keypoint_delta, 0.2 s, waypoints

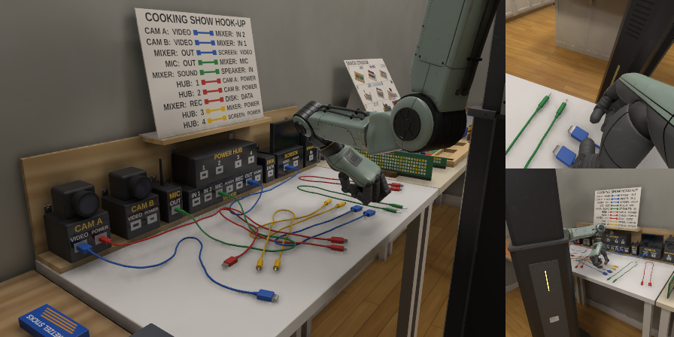R 291 377 1035, 19 92 35, 76 9 -64, 15, tips 22 32 128, 23 80 130, 8 52 89, -13 48 80. Base. Camera 426, 0 27 96, 100 1 0

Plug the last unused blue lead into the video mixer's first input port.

R503518493508501495499499498t500500500i500500500m500500500r500500500 B500500500
